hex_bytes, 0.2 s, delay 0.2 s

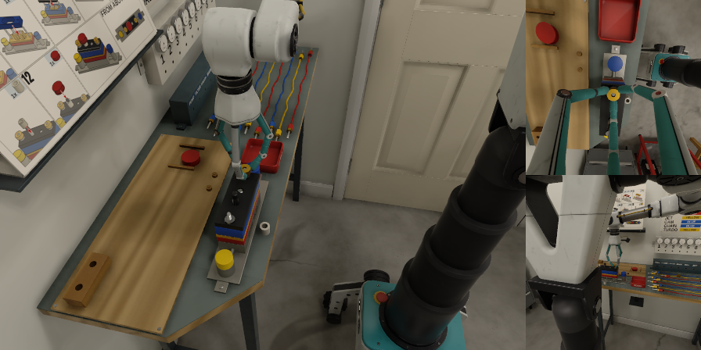R -54 548 549, 1 100 1, 79 0 -61, 20, tips 0 -16 199, 14 7 199, -14 9 199. Base. Camera 663, -2 72 69, 100 3 0

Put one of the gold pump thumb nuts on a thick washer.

8008008007E17EAD19F94800800800800800800800800800800800800
